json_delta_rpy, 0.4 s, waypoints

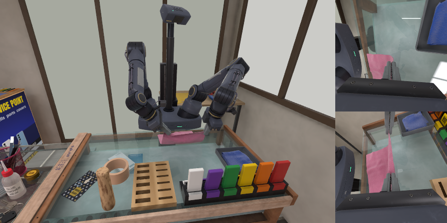R 466 -47 1009, -11 64 -76, 99 0 -15, 2. L 469 143 1004, -30 -14 -94, 95 0 -31, 2. Base. Camera 1122 -107 1405, -91 8 -40, 8 100 2

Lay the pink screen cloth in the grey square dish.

{"right": {"position": {"x": 35.7, "y": 0.1, "z": -36.3}, "rotation": {"roll": -0.1, "pitch": -1.9, "yaw": 0.1}, "grip": 0.04}, "left": {"position": {"x": 36.0, "y": 0.6, "z": -34.6}, "rotation": {"roll": -0.4, "pitch": 4.6, "yaw": 0.0}, "grip": 0.04}, "base": {"forward": 0.0, "left": 0.1, "turn_left": 0.0}}
